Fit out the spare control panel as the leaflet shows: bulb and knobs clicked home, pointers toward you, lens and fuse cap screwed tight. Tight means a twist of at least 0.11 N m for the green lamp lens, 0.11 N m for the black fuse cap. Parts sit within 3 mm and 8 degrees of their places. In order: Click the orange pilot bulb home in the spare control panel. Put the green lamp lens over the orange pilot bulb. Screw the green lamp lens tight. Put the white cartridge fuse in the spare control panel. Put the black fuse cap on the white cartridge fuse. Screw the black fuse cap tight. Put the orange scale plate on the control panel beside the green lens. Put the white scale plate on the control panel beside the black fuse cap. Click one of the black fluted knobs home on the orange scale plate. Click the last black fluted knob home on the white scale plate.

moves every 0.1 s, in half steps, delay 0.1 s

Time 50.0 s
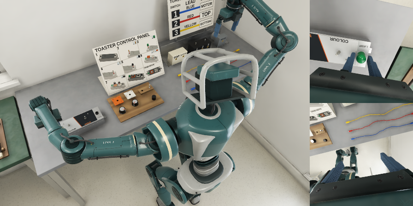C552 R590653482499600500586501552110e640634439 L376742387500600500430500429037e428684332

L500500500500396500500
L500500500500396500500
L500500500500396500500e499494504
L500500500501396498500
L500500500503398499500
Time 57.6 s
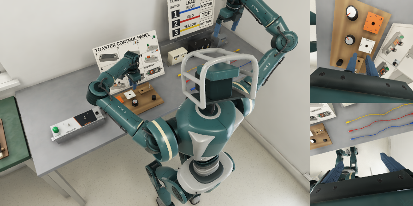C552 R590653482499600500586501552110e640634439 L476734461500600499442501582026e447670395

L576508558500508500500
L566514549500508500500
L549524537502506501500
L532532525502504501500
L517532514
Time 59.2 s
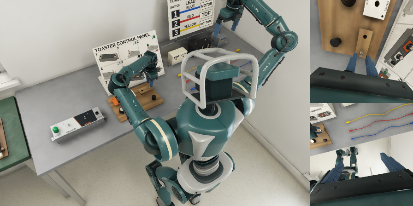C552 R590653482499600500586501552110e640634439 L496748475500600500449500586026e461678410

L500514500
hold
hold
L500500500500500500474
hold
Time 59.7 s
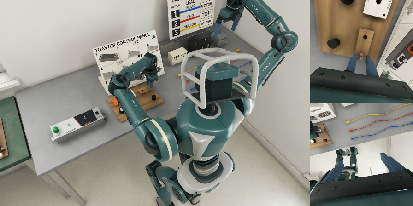C552 R590653482499600500586501552110e640634439 L496749475501600500449500586022e461679410

hold
hold
hold
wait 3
L500486500
L500470500
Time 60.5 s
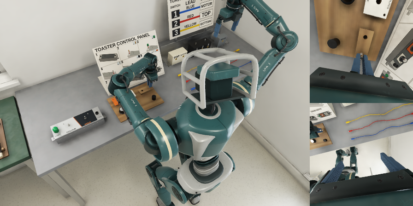C552 R590653482499600500586501552110e640634439 L497749475501600500449500586009e461679410

L498448499
L494430494
L477420480
L458424466e469452459
L436446450
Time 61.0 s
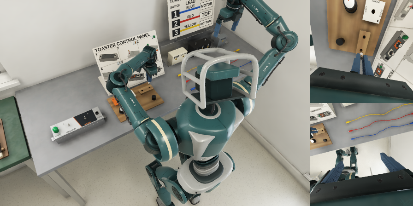C552 R590653482499600500586501552110e640634439 L492730471500600501449500586009e457669404

L423474438
L417492431
L413498430
L413500430
L415500431
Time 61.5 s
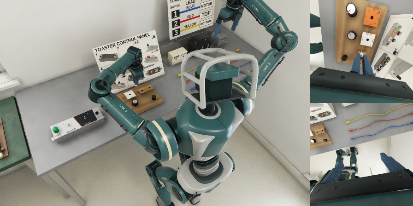C552 R590653482499600500586501552110e640634439 L469727453501600501449500586009e440668384

L414500433e459504418
L414500433
L415500431
L413502430
L415502431499500502500
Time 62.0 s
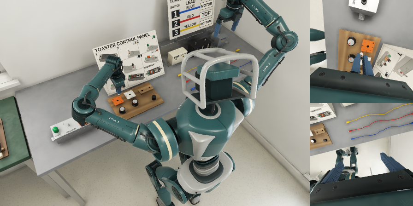C552 R590653482499600500586501552110e640634439 L446727435501600501449500586009e430671361

L417500431
L423500438e493512437
L434502445
L448510458
L461522471
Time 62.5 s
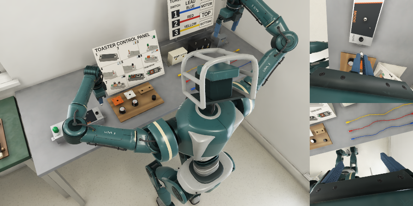C552 R590653482499600500586501552110e640634439 L428727420500600501449500586009e428676344

L476526482
L490522493
L498514499
hold
hold
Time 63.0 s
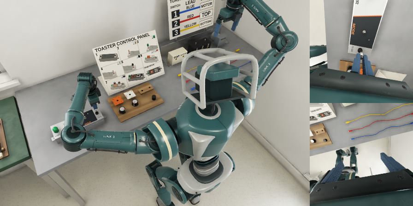C552 R590653482499600500586501552110e640634439 L424732417500600500449500586009e427678341

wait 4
L501502498
L502504494
L502508494
L501510496
L501510498
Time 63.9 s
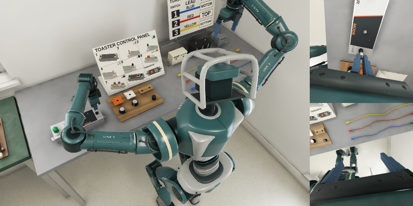C552 R590653482499600500586501552110e640634439 L424733416500600500449500586009e427679341

L501510498
L500510500
L500510500
L500510500
L500510500
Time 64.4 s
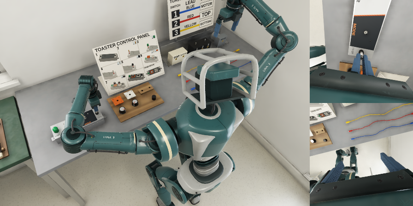C552 R590653482499600500586501552110e640634439 L424736416500600500449500586009e427680340

L500510500
L500510500
L500508500
L500508500
L500510500
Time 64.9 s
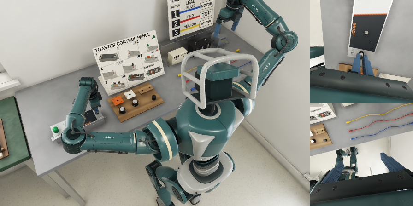C552 R590653482499600500586501552110e640634439 L424739416500600500449500586009e427681340

L500510500
L500510500
L500510500
L500508500
L500508500
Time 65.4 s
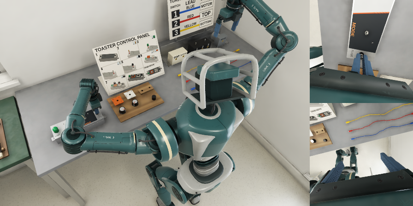C552 R590653482499600500586501552110e640634439 L424742416500600500449500586009e427681340

hold
L500502500
hold
hold
L500502500498500499514
L500502500498500499510
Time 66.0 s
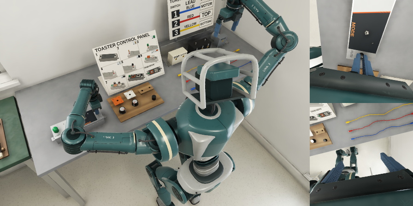C552 R590653482499600500586501552110e640634439 L424742416500600500449500586014e427682341

L500500500
hold
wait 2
L500484500
L502470501502498501500
L514460509502490501500
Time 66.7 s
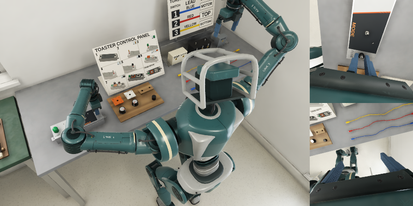C552 R590653482499600500586501552110e640634439 L424739416500600500448500586019e427681341

L532460517500480500523e503476516
L554472528500470500500
L569490535498462499500
L578500538498458499500
L580502540500458500500
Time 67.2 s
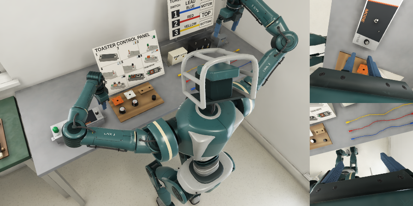C552 R590653482499600500586501552110e640634439 L439733423500600499426500567042e428675349

L580502540503458499500
L578502538501456498500e512476554
L578500540501456498500
L580500540500456500500
L580502538500458500500
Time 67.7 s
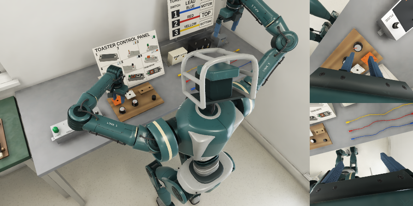C552 R590653482499600500586501552110e640634439 L458734433500600500407500536042e432670365

L578500540503458499500
L578500540503456499500e532476563
L578500540501456498500e537478567
L580500540500458500500e541484568
L580502538501458498500e544486565
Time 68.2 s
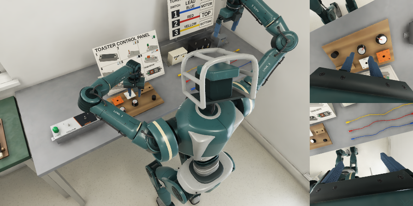C552 R590653482499600500586501552110e640634439 L480734443500600500400500496042e441665383

L578504538501458498500
L572508538500458500500
L563518533500462500500
L551528525501468498500
L534534517503474499500
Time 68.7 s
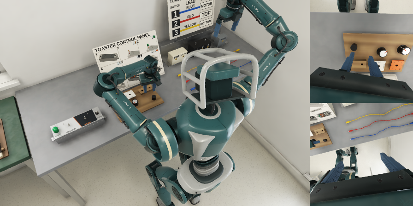C552 R590653482499600500586501552110e640634439 L499737453500600499408500460042e453664398

L520536511502478501500
L511530506500488500500
L504524501
L500514500
L500504500
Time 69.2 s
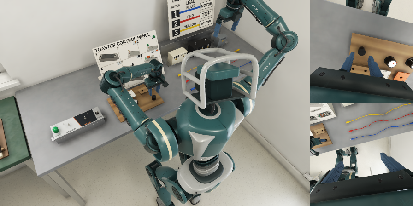C552 R590653482499600500586501552110e640634439 L503745455500600500414500448042e455667402

hold
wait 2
L501512498
L503526497
L503534497
L501534498
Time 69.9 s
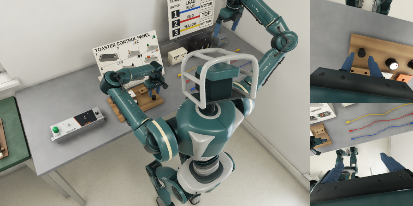C552 R590653482499600500586501552110e640634439 L504749455500600500414500449042e455669403

L500528500
L500518500
hold
L500502500
L500500500500500500460
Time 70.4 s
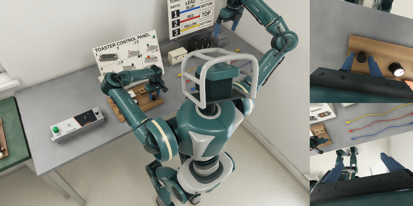C552 R590653482499600500586501552110e640634439 L504754454500600500414500449042e455671404

L500500500500500500460
L500500500500500500463
hold
hold
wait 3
L500486500
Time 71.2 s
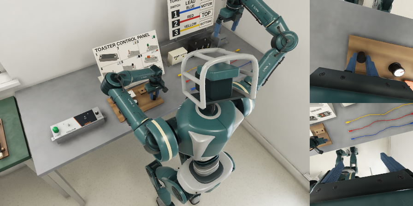C552 R590653482499600500586501552110e640634439 L504754454500600500414500449026e455671404

L500470500500498500500
L498450499500494500500
L495436496500488500500
L482428490500476500500
L466428483500466500500e484454457
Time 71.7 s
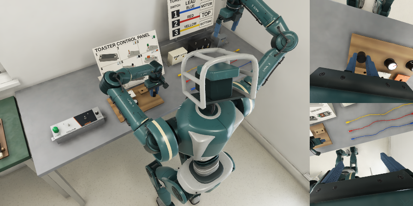C552 R590653482499600500586501552110e640634439 L502740453500600500420500440026e454664399

L444444472500462500500
L429466465500462500500
L420486462498462499500
L416496460498462499500
L417500459500462500500
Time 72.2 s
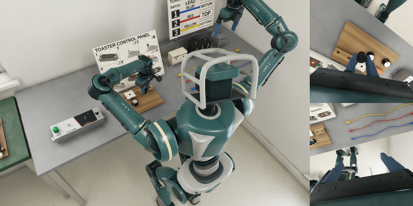C552 R590653482499600500586501552110e640634439 L485731445500600500443500418026e444659382

L417500459500462500500
L417500459500462500500
L417500459499462502500e475504435
L417500459497462501500e478504436
L416500460498462499500e480510439
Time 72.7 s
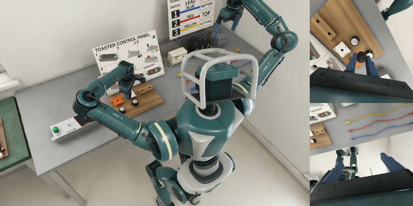C552 R590653482499600500586501552110e640634439 L460731433500600500480500402026e435661364

L416502460500462500500e480518439
L417500459500462500500e478534438
L417500459499462502500e481538441
L419500459499464502500e489526450
L427500464500466500500e493522458
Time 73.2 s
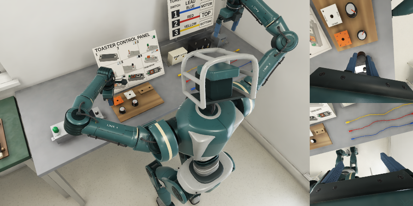C552 R590653482499600500586501552110e640634439 L438731422500600500515500401026e430668348

L434500468500470500500e493528464
L445506474497476501500e493526475
L458510480499480502500e497516484
L475516488500488500500
L485516493500494500500
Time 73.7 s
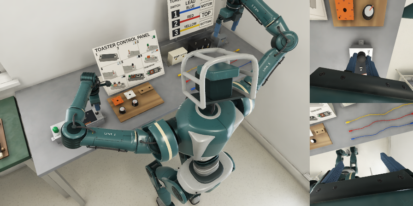C552 R590653482499600500586501552110e640634439 L425733416500600500535500406026e429674341

L494512498
hold
hold
hold
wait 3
L500502500
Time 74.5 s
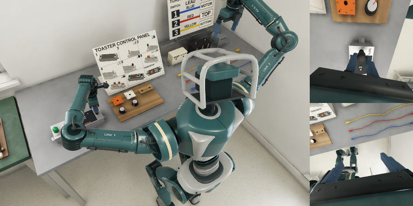C552 R590653482499600500586501552110e640634439 L424735416500600500536500407026e428674341

L500506500
L500510500
L500510500
L500510500
L500510500
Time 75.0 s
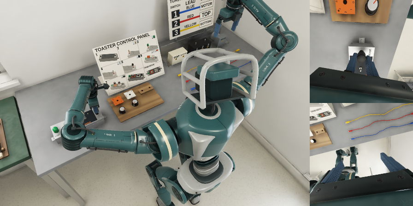C552 R590653482499600500586501552110e640634439 L424737416500600500536500407026e428675341

L500510500
L500510500
L500510500
L500508500
L500508500
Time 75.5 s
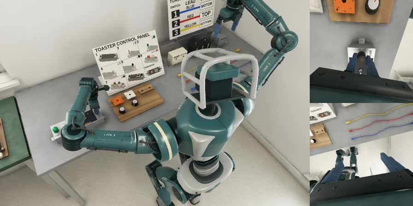C552 R590653482499600500586501552110e640634439 L424740416500600500536500407026e428676341

L500508500
hold
hold
L500504500500544500500
L500504500500588500500
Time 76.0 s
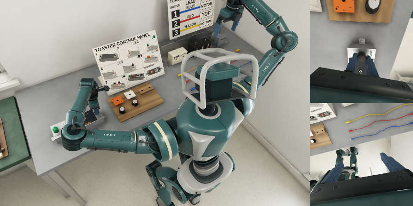C552 R590653482499600500586501552110e640634439 L424740416500600500515500401026e428676341

L500504500500606500500e499504496
L500504500500606500500
L500504500499606502500
L500504500499608502500e500500500
L500504500500608500500
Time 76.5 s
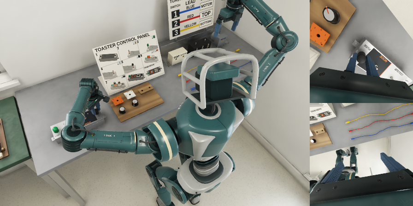C552 R590653482499600500586501552110e640634439 L424741416500600500433500426026e428677341

L500504500500608500500
L500504500499606502500
L500504500499606502500
L500504500499608502500e500500500
L500504500499608502500
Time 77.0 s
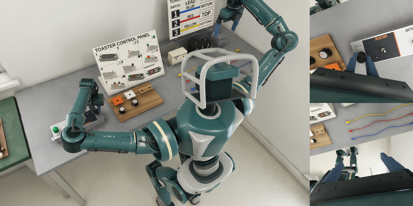C552 R590653482499600500586501552110e640634439 L424741416500600501401500515026e427678341

L500504500499608502500
L500502500499606502500
L500502500499606502500
L500502500499608502500e501498498
L500502500499608502500
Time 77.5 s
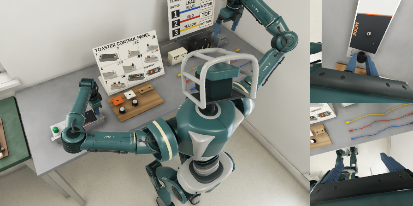C552 R590653482499600500586501552110e640634439 L424741416501600500459500591026e427679341

L500502500499606502500
L500502500499606502500
L500502500499606502500e500500500
L500502500499606502500
L500502500499606502500
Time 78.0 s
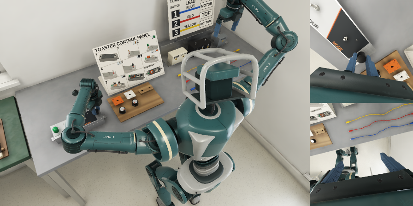C552 R590653482499600500586501552110e640634439 L424741416500600500554500584026e427680340

L500502500497606501500
L500502500497598501500e499502502
L500502500499562502500
L500502500500522500500
hold
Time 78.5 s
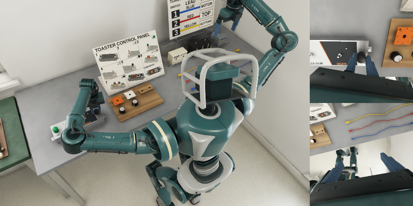C552 R590653482499600500586501552110e640634439 L424741416500600500595500532026e427681340

hold
L500502500500494500515
L500502500500482500511
L500502500500448500500
L500500500500416500500e501492503
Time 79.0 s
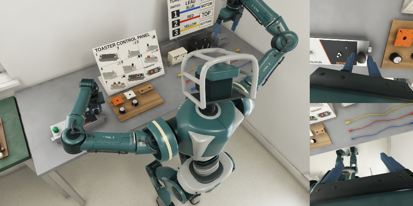C552 R590653482499600500586501552110e640634439 L424741416500600500587500549037e427681340

L500500500500400500500
L500498500500396500500
L500500500501396498500
L500500500503396499500e501496498
L500500500500396500500
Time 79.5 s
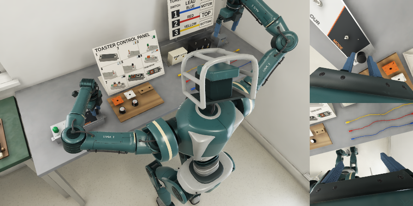C552 R590653482499600500586501552110e640634439 L424741416500600500510500599037e427680341

L500500500500396500500
L500500500501396498500
L500500500503396499500e501494496
L500500500502396501500
L500500500500402500500
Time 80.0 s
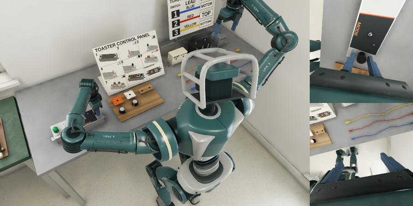C552 R590653482499600500586501552110e640634439 L424741416500600500418500557037e427679341

L500500500501426498500
L500500500500452500500
L500500500500464500500
L500500500500466500500e502492501
L500500500500466500500
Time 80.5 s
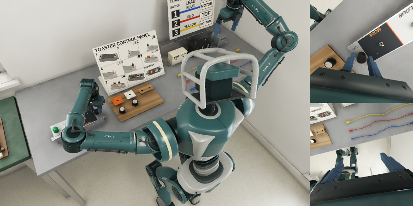C552 R590653482499600500586501551110e640634439 L424741416500600500402500519037e427678341

L502500501500462500500
L500500500500438500500
L500500500500412500500
L500500500503398499500e501496498
L500500500503396499500
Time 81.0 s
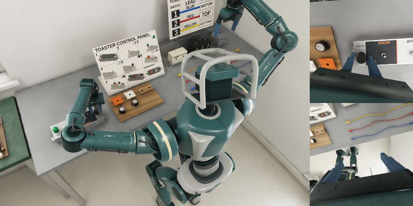C552 R590653482499600500586501552110e640634439 L424741416500600500411500455037e428678341

L500500500500396500500
L500500500500402500500
L500500500500426500500e501492503
L500500500500450500500
L499500502500462500500
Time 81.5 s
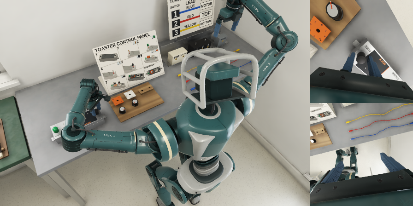C552 R590653482499600500586501552110e640634439 L424741416500600500467500406037e428677341

L500500500501466498500
L500500500501466498500
L500500500500462500500
L500500500500438500500
L500500500500416500500e502494501
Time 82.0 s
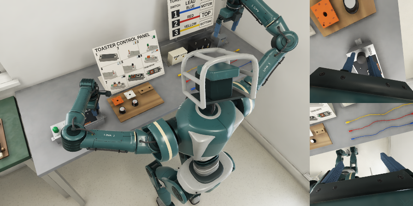C552 R590653482499600500586501552110e640634439 L424741416500600500508500400037e428677341

L500500500500428500500
L500500500500452500500
L500500500500464500500
L500500500500466500500
L500500500501466498500
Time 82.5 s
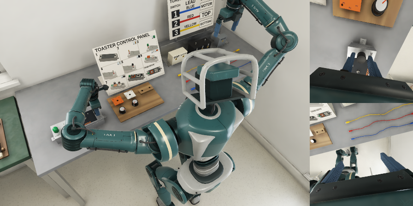C552 R590653482499600500586501552110e640634439 L424741416500600500557500418037e428676341

L500500500501462498500e497512495
L500500500500438500500
L501500498500418500500
L500500500500442500500
hold
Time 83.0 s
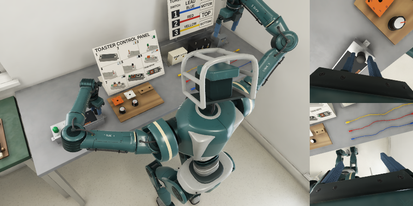C552 R590653482499600500586501552110e640634439 L424741416500600500589500455037e428678341

hold
L500500500500500500463
hold
hold
hold
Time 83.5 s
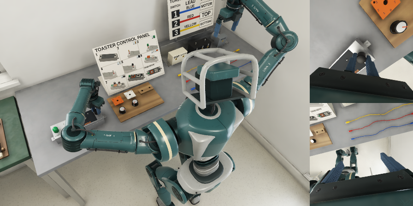C552 R590653482499600500586501552110e640634439 L424741416500600500590500456026e428678341

L501500498500508500500
L501500498500544500500
L500500500500578500500e500500500
L500500500500572500500
L500500500499550502500
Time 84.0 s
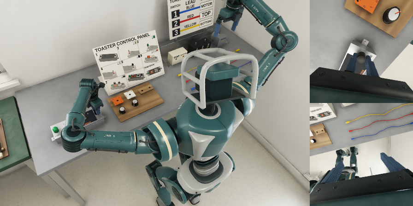C552 R590653482499600500586501552110e640634439 L424741416500600500564500423026e428678341

L500500500499536502500
L500500500500534500500
L500500500500534500500
L500500500500534500500
L500500500500534500500
